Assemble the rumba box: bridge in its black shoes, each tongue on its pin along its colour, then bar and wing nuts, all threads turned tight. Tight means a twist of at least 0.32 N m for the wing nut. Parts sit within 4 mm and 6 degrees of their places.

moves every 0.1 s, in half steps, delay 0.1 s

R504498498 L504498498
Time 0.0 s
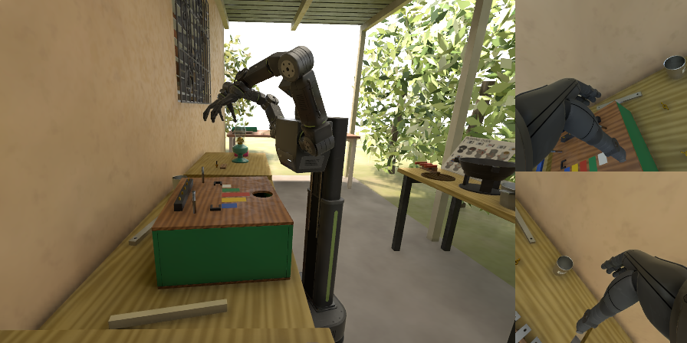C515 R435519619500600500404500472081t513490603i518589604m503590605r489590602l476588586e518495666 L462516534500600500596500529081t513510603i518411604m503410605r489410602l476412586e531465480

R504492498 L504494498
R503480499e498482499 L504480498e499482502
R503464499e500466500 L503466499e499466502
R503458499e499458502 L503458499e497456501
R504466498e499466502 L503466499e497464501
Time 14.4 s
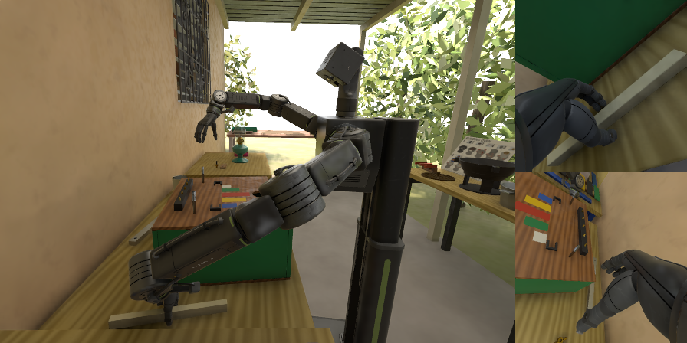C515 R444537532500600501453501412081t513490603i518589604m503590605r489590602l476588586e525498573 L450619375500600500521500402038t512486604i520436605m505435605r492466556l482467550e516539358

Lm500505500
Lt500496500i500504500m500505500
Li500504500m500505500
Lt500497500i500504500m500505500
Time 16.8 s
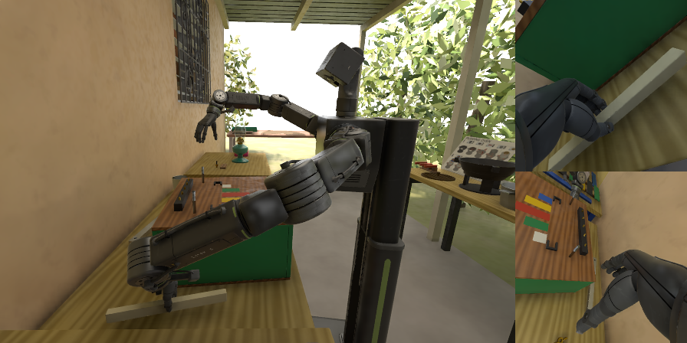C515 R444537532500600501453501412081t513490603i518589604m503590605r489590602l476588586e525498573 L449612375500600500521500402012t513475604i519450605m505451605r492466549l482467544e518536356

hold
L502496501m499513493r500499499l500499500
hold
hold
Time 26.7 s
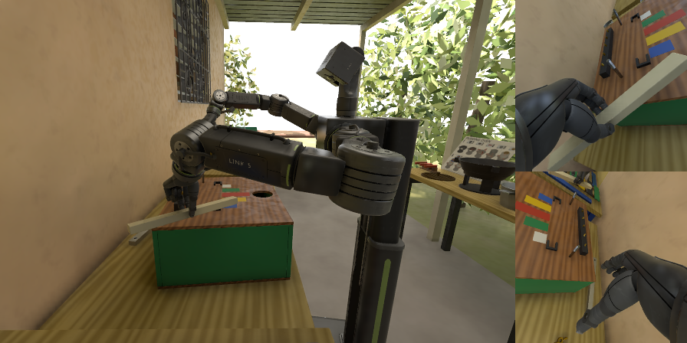C515 R444537532500600501453501412081t513490603i518589604m503590605r489590602l476588586e524498573 L460557394504600501566498425019t513477604i520446605m505446605r491464547l482465543e539525345

L531422613482458480500e425468532
L530434615483458478500e417458539
L531450616485458477500e416442548
L530470615486458476500e421424555
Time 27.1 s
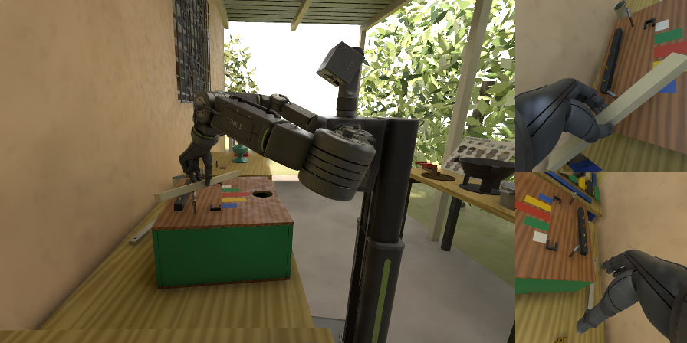C515 R444537532500600501453501412081t513490603i518589604m503590605r489590602l476588586e524498573 L464547410515599494579485441019t513477604i520446605m505446605r491464547l482465543e530522348

L532490612486458476500e428412562
L532508612489458475500e433410570
L531522609492458474500e439408580
L531534609493458473500e443408589
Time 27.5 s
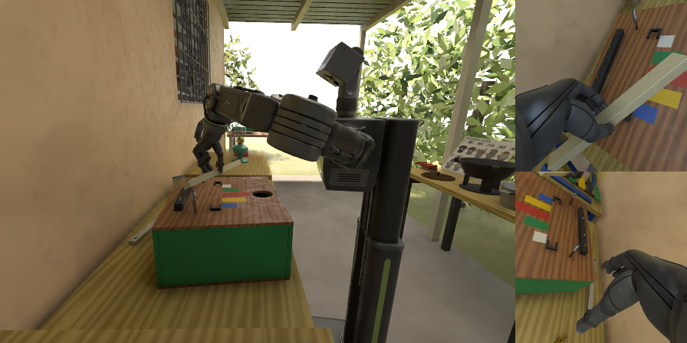C515 R444537532500600501453501412081t513490603i518589604m503590605r489590602l476588586e524498573 L470546431532595492588468465019t513477604i520446605m505446605r491464547l482465543e515505361

L529542608495458474500e447410601
L529546608495458474500e448424608
L528550605495458474500e445448609
L529550603497458473500e443474608
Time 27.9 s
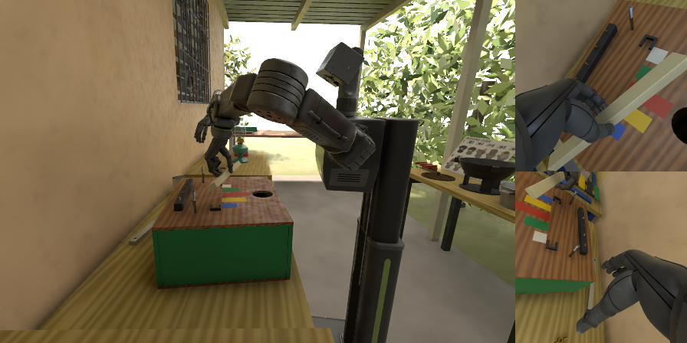C515 R444537532500600501453501412081t513490603i518589604m503590605r489590602l476588586e524498573 L475553449547588498587453487019t513477604i520446605m505446605r491464547l482465543e507492378

L529552601496460475500
L525556587497466477500
L520558568499474483500
L514554543500482488500
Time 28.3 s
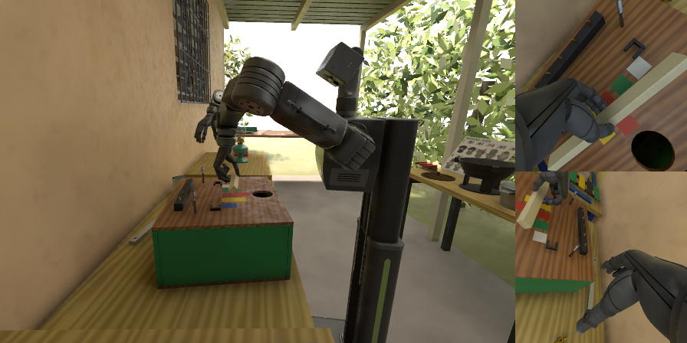C515 R444537533500600501453501412081t513490603i518589604m503590605r489590602l476588586e525498573 L479562464558581507581442505019t513477604i520446605m505446605r491464547l482465543e498492393

L508544521
L506528506
L504514500
hold
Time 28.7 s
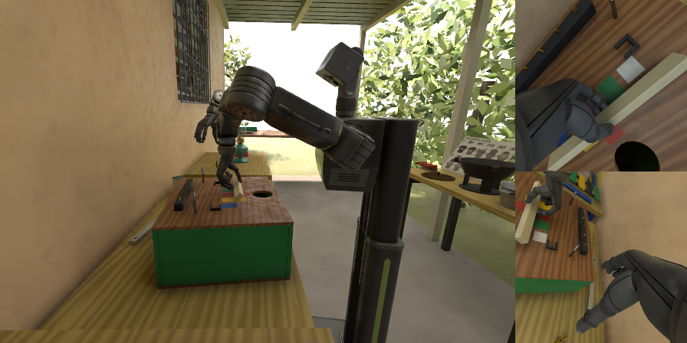C515 R444537533500600501453501412081t513490603i518589604m503590605r489590602l476588586e525498573 L480568467560579509579439508019t513477604i520446605m505446605r491464547l482465543e496495396

hold
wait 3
L502498497
hold
L502500497
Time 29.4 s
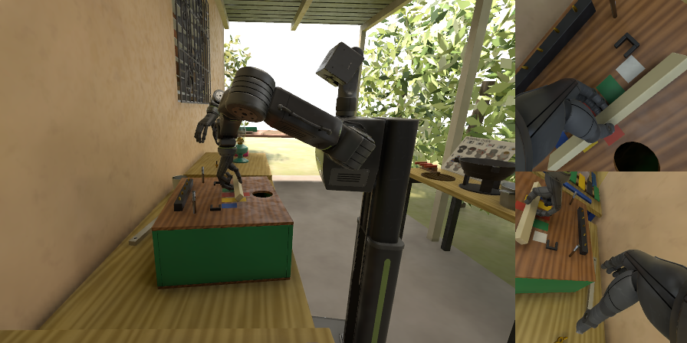C515 R444537533500600501453501412081t513490603i518589604m503590605r489590602l476588586e525498573 L480568467560580509579439508019t513477604i520446605m505446605r491464547l482465543e496495396

hold
hold
L502506497
L502512497
L502516497502498501500
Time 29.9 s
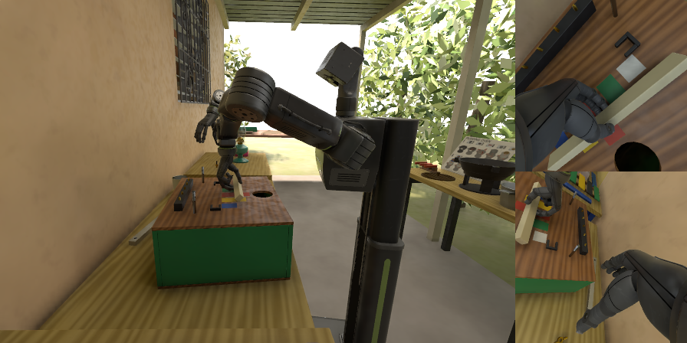C515 R444537533500600501453501412081t513490603i518589604m503590605r489590602l476588586e525498573 L480569467560580509579439508019t513477604i520446605m505446605r491464547l482465543e496495396

L502516497
L503512499
L503508499
L500504500
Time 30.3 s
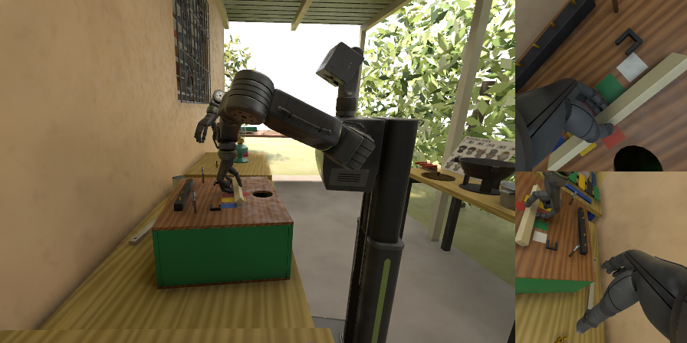C515 R444537533500600501453501412081t513490603i518589604m503590605r489590602l476588586e525498573 L480572467559580510579440509019t513477604i520446605m505446605r491464547l482465543e495496395

L497502498t501483495i499508498m500508497
L492500498t500494498i500503499m500502499
L489500496t499500500i500499500m500499500
L486498496t500501500i500498500m500498500
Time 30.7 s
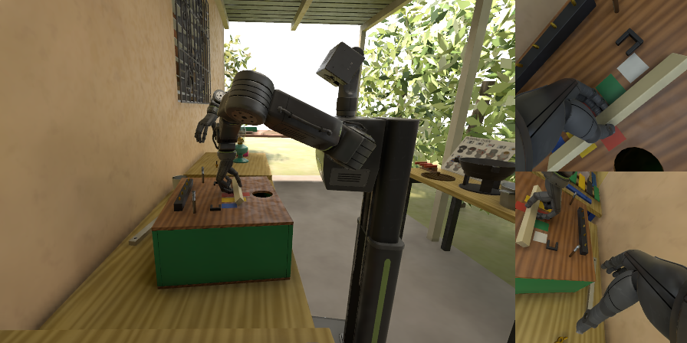C515 R445537533500600501453500412081t513490603i518589604m503590605r489590602l476588586e525498573 L479572467559580510579440509020t513479604i520446605m505447605r491464547l482465543e495497396

L486498496i500497500m500497500e499498506
L486498496t500501499i500497500m500496500
L488498497m500495500
L488498497m500495501
